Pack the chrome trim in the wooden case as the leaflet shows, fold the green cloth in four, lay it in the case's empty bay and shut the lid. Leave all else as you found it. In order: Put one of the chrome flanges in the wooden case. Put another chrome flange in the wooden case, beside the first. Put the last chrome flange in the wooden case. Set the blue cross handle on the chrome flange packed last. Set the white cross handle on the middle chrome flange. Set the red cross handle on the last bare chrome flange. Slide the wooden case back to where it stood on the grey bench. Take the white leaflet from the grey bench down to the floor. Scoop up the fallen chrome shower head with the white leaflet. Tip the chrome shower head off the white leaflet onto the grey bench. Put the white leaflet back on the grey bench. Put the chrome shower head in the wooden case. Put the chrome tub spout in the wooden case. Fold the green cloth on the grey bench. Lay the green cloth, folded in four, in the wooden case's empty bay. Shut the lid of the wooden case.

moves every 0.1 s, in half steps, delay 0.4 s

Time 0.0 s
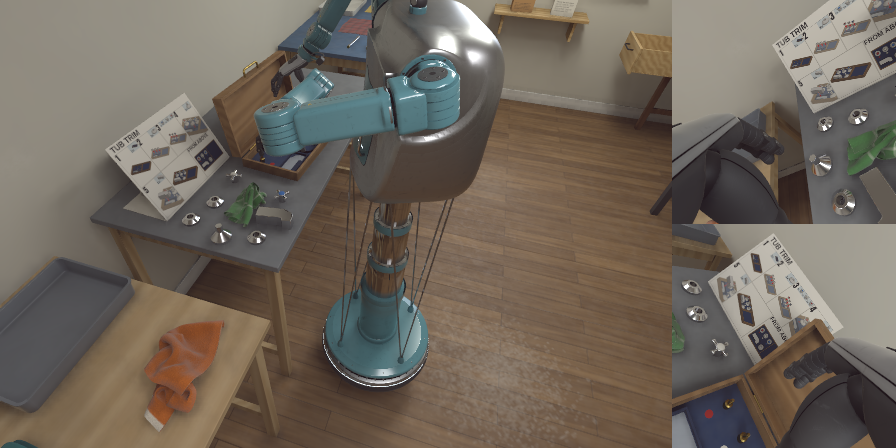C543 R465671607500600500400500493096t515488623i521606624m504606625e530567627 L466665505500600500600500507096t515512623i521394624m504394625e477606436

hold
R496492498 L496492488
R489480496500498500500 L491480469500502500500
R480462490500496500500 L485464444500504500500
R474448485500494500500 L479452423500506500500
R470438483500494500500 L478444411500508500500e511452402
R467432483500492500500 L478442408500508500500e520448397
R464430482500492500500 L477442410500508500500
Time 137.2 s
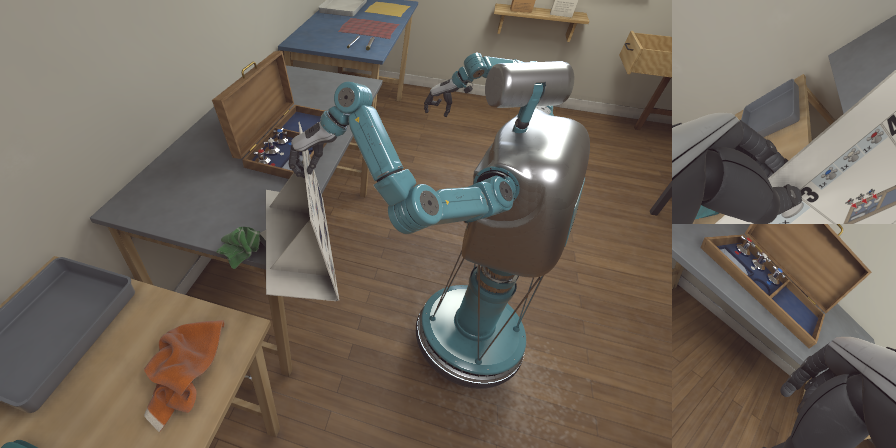C543 R607697622501600500408501539040t515509625i515584625m507544574e697667635 L489652462500600500599500515000t515454622i521443625m504441625e551648421

hold
R500506497500498500500 L512508496500502500500
R499516496501496502500 L524520492500504500500
R500524493500494503500 L536532485500506500500
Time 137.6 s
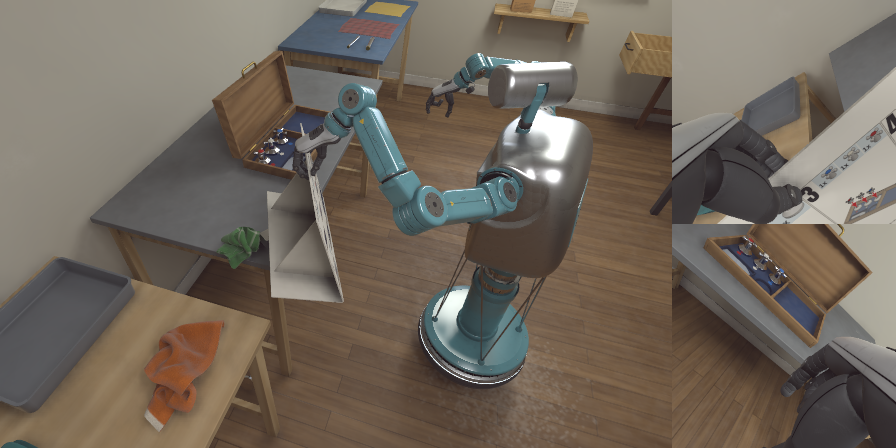C543 R607698622501600500408501539040t515509625i515584625m507544574e697667635 L490653462500600500599500516000t516455623i521443625m505442625e551648421

R500528493500494503500 L548540481500508500500
R500534490500492503500 L557552479500510500500
R499540488501490504500 L559562478500512500500
R499546488501488504500 L554570482500516497500
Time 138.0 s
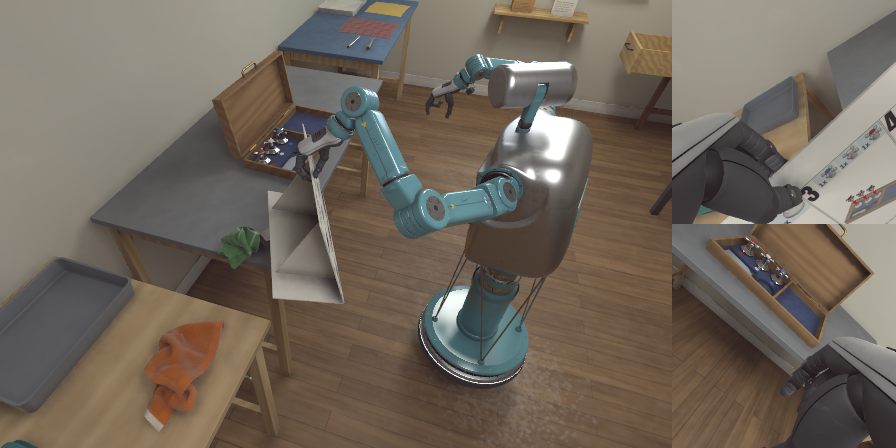C543 R607700621500600500407500537040t515509625i515584625m507544574e698668635 L493656461500600500599500514000t516455623i521443625m505442625e553652416

R499550486501486504500 L545576486500520497500
R499554486501486504500 L531582491500524497500
R498554484501486504500 L522586496500526497500
R498554484501486504500 L517588500500528497500
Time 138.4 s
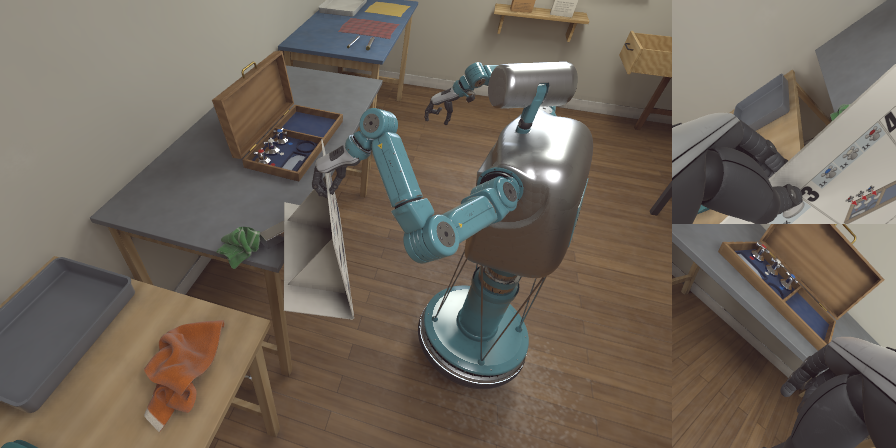C543 R606707619498600500405498531040t515509625i515584625m507544574e700670634 L505668456499600500600501506000t516455623i521443625m505442625e560663405

R498554487501488504500 L514590499499528498500e546544475
R498552487501488504500 L513590500499528498500e541542481
R498552487501486504500 L511590502500528497500
R496552485501486504500 L511588502500526497500
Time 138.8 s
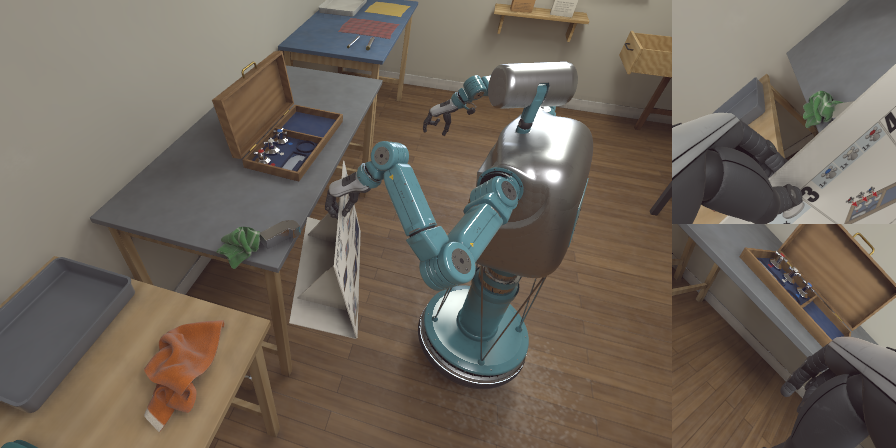C543 R606718616495600500402495521040t515509625i515584625m507544574e702673633 L511686455501600500599499488000t516455623i521443625m505442625e570673397

R498554484501486504500 L513590500500526497500
R498554484499486506500 L512590499499528498500
R496552485500486507500 L513590498499528498500e531522491
R498552484501488504500 L515588496502526499500
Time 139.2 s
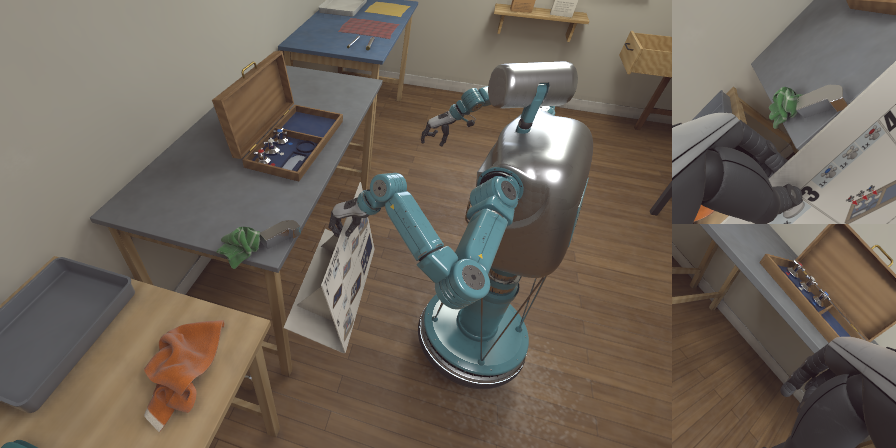C543 R605730613492600500401492511040t515509625i515584625m507544574e702675633 L514705455502600499595497468000t516455623i521443625m505442625e579681393

R498552484501488504500 L515588496502528499500
R498554484501486504500 L517588492499530498500
R496554485500484503500 L516584491499532498500e512504496
R498552484500484503500 L517580490500534500500e507508500
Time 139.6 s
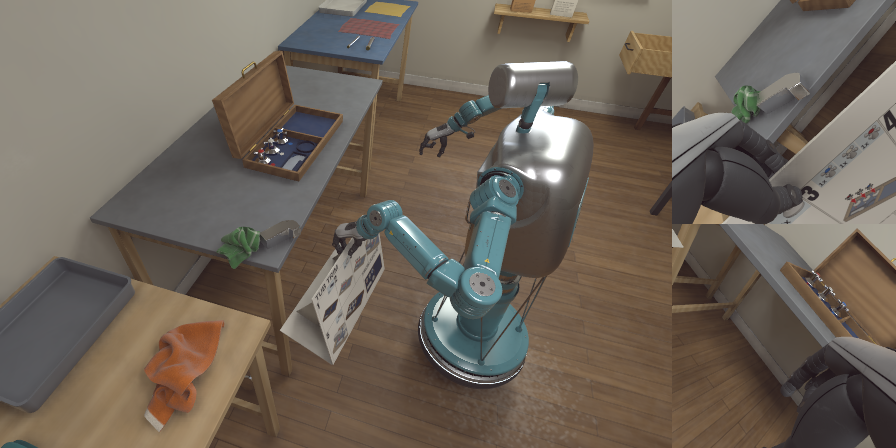C543 R604741609488599500401488501040t515509625i515584625m507544574e700678634 L517724455504600497587495450000t516455623i521443625m505442625e585685391

R497552482498484504500 L519580488500536500500e499492498
R497552482498484504500e476516505 L520578487500538500500e486474501
R497552482500484503500 L521578484500538500500e474470505
R497550482500484503500 L521578484500538500500e463474511
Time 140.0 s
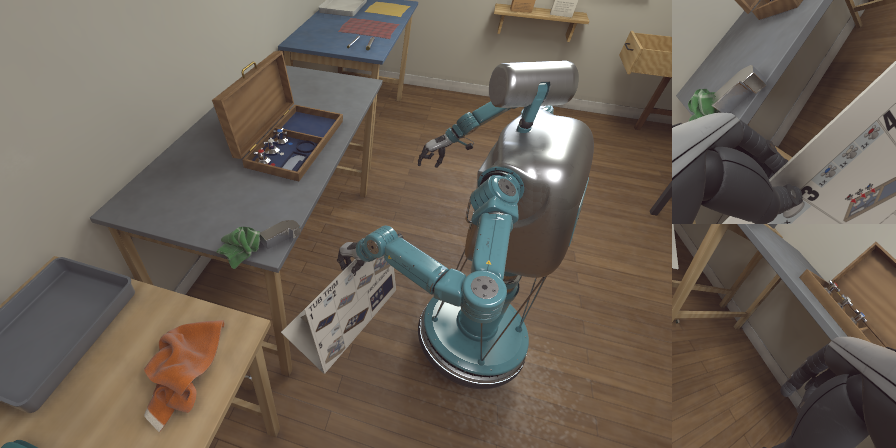C543 R604752606486599498401485491040t515509625i515584625m507544574e697682634 L520743453504600496573494432000t516455623i521443625m505442625e588685390

R498552481498484504500 L522580483500538500500e455480517
R497552482498484504500 L521580484498538501500e447486523
R497552482500486503500 L521578484498538501500e442492529
R497550482500486503500 L521576484500536500500
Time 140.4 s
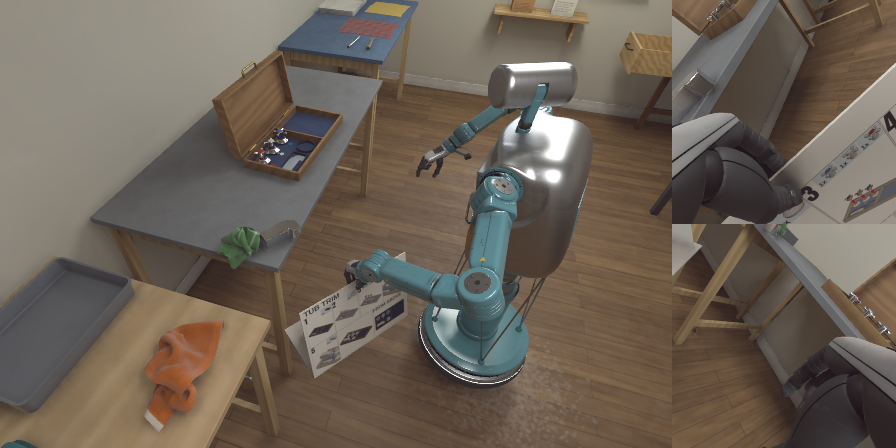C543 R603763602483599496404483479040t515509625i515584625m507544574e692686635 L524760450503600495552494415000t516455623i521443625m505442625e583680391

R497548482500486503500 L520572483500534500500
R498538487498488501500 L514556485498528501500
R498528491498492501500 L510542490498522501500
R498522494498494501500 L508534494500518500500e474516525
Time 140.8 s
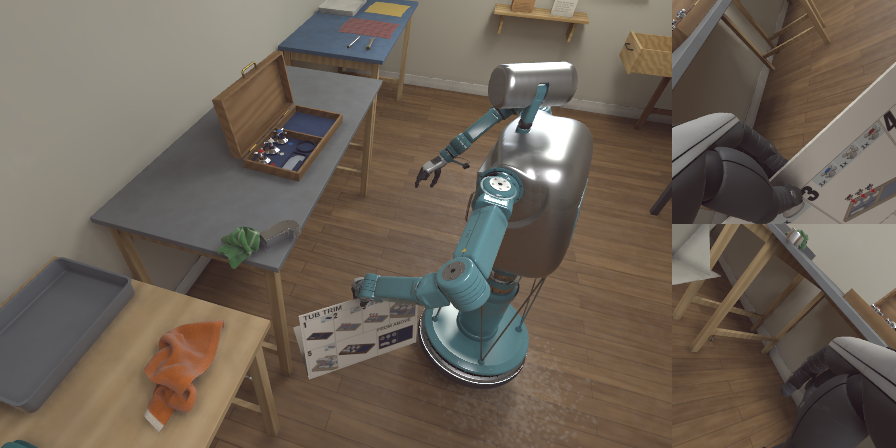C543 R602774598482598493407480469040t515509625i515584625m507544574e687692635 L529778447502600494527493404000t516455623i521443625m505442625e571678397

R498522491500494503500 L508532494500516500500e486524515
R498524491501492502500 L510534493500516500500e493530510
R499532488501488502500 L514542492500524500500e491540514
R496544485500486503500 L519552488500532500500t502483492m500507496e488546521
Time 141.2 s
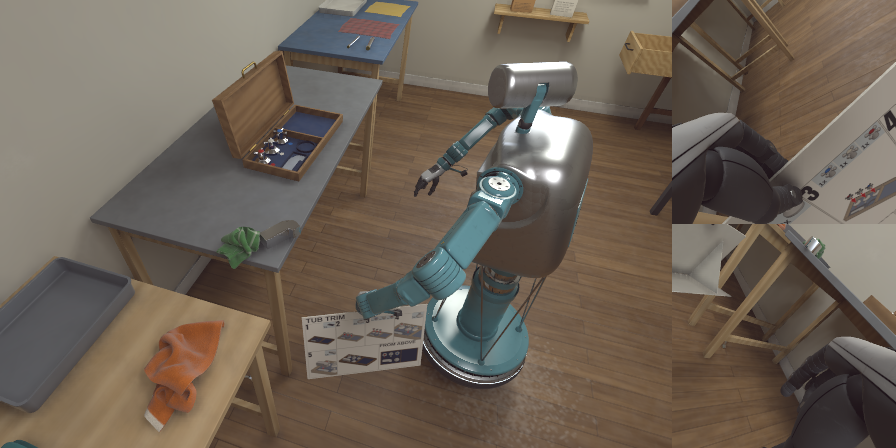C543 R601782595481598491410479462040t515509625i515584625m507544574e683696634 L532789444500600493509493401000t516455623i521443625m505442625e562680404

R497552482497486502500 L519554488500536500500e487552525
R497550482500486503500 L517550490500538500500e489550526
R496548485500486503500 L517548490500538500500e492550526
R496542485500486503500 L516546491500536500500e495548526
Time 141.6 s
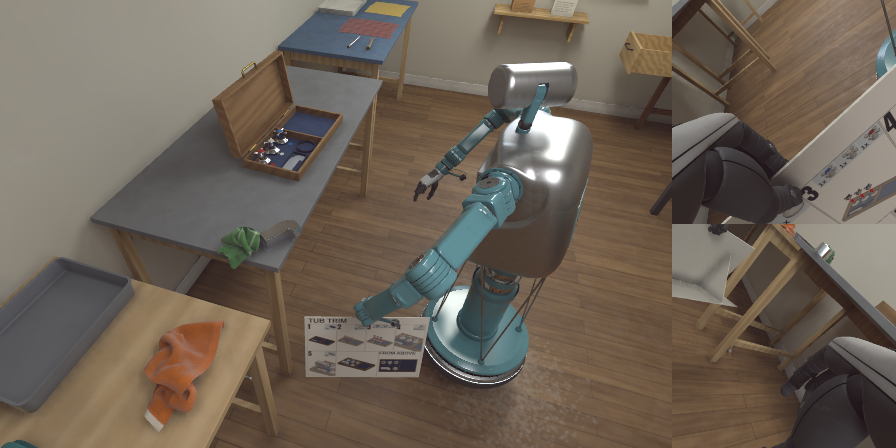C543 R601788593480597490413478456040t515509625i515584625m507544574e679700633 L534798442499600493493493400000t516455623i521443625m505442625e560687407

R498536487498488501500 L516544491500534500500e499546526
R497530490498490501500 L514540492498530501500e501542522
R498524491 L510530493498524501500e503534518
R500518493501496502500 L506520495500516500500
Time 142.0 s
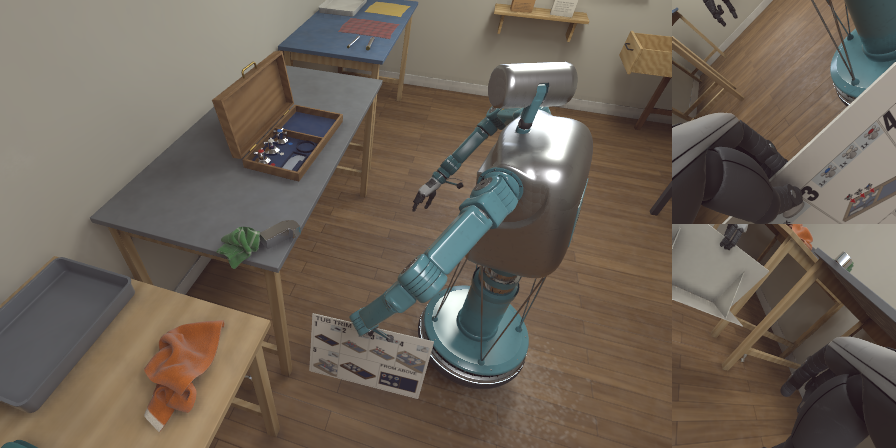C543 R600798590479597486419475447040t515509625i515584625m507544574e673707630 L537809440498600494466493406000t516455623i521443625m504442625e558698413

R500510497501496502500 L503508498500508500500
R500504500500498500500 L502502499
hold
hold
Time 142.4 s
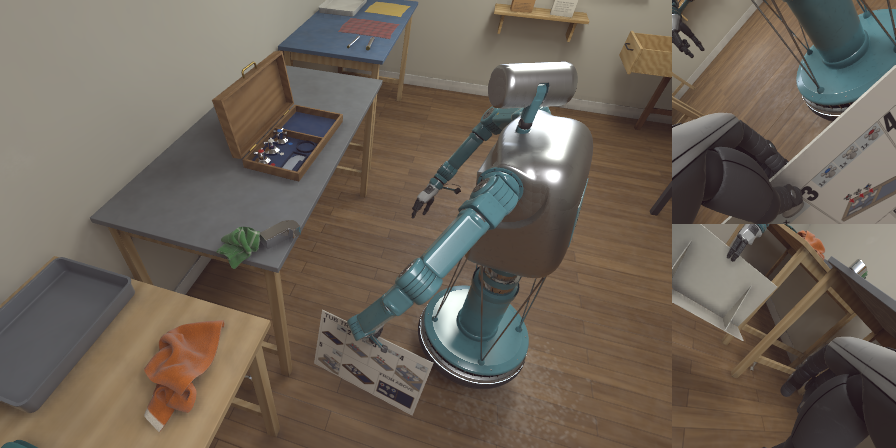C543 R600804587479597484422474442040t515509625i515584625m507544574e669710628 L540817438496600494448493415000t516455623i521443625m504442625e559705417

hold
hold
L498498501
hold
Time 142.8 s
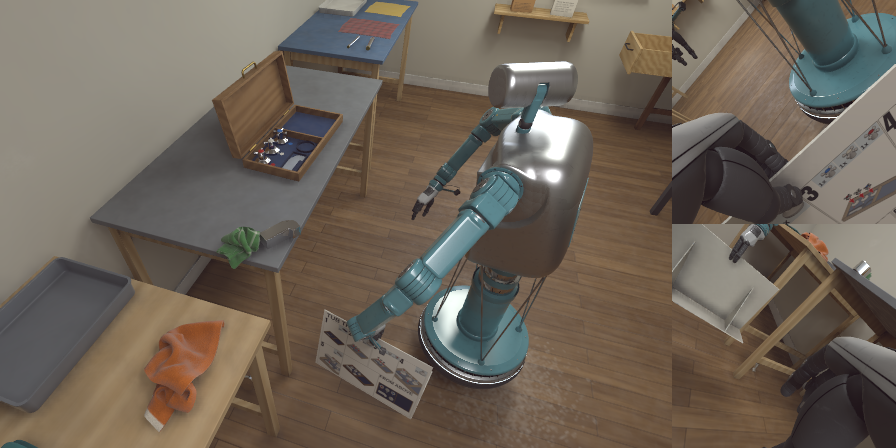C543 R600805587479597484423474441040t515509625i515584625m507544574e669710628 L540817438496600494447493416000t516455623i521443625m504442624e559706417

hold
hold
B504502503
B513506511
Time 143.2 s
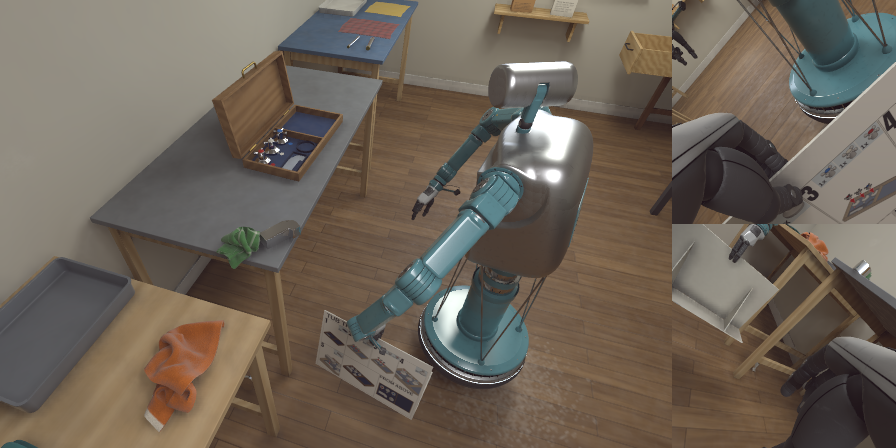C543 R600805587479597484423474441040t515509625i515584625m507544574e669710628 L540817438496600494447493416000t516455623i521443625m504442624e559706417

R497500500 B525513521
B537519531
B545524539
B550527544
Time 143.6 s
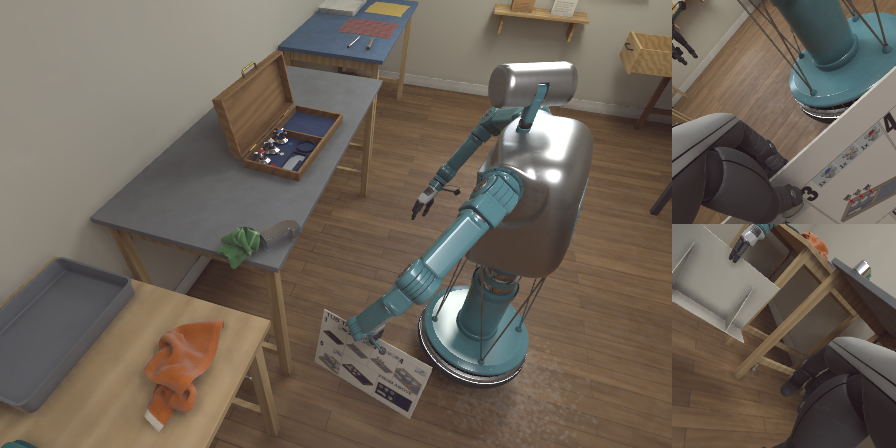C543 R598805587479597484424474441040t515509625i515584625m507544574e664710628 L539817437496600494447493415000t516455623i521443625m504442624e557706416

L499500498 B551528545
B548526542
B542522536
B532517528
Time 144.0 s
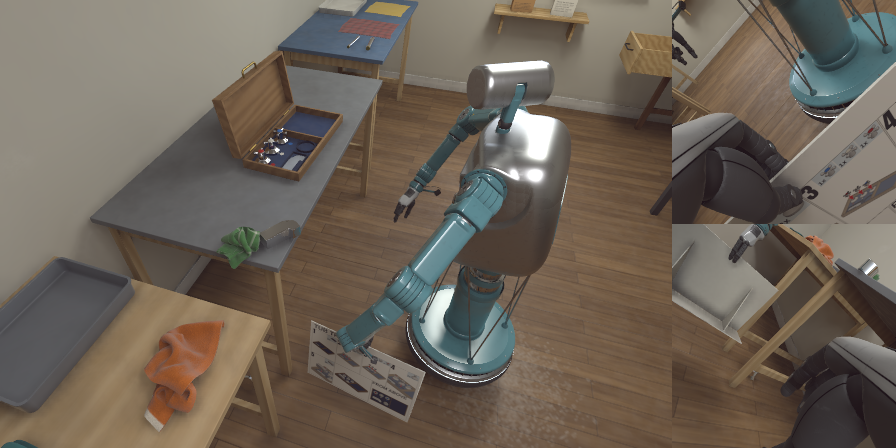C543 R570805581481597482430474433040t515509625i515584625m507544574e628710629 L527817426497600494456493410000t516455623i521443625m504442624e546706406

B520511518
B508504508
hold
hold
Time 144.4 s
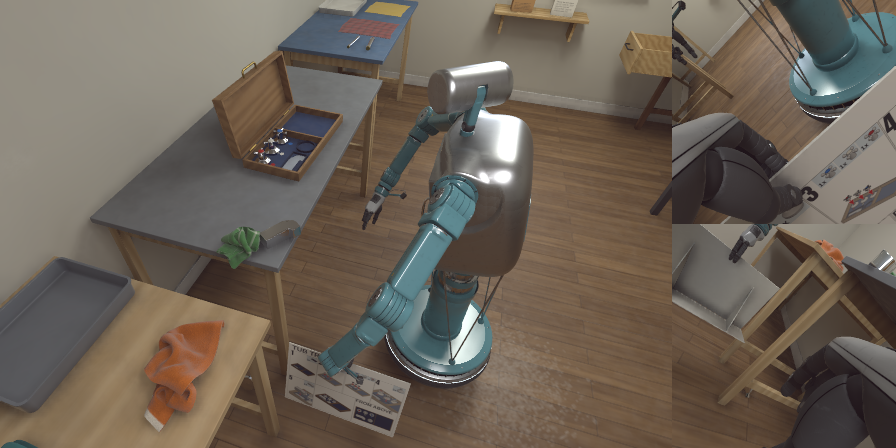C543 R537805570484597480439474425040t515509625i515584625m507544574e592710625 L514818411498600493468493406000t516455623i521443625m504442624e536706395

Lt501483492
hold
hold
hold
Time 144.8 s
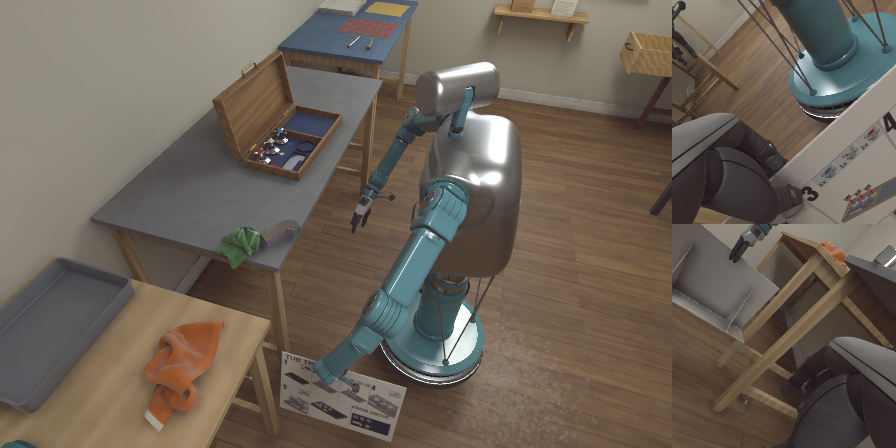C543 R532805568484597480441474424040t515509625i515584625m507544574e589710625 L512817409498600493470493405000t516455623i521443625m504442624e535706393

R500502500 L500502500
R500510500e501512502 L500508500e511514494
R502522499e500524503 L503520500e516528491
R503534500e499536506 L502530499e514538489
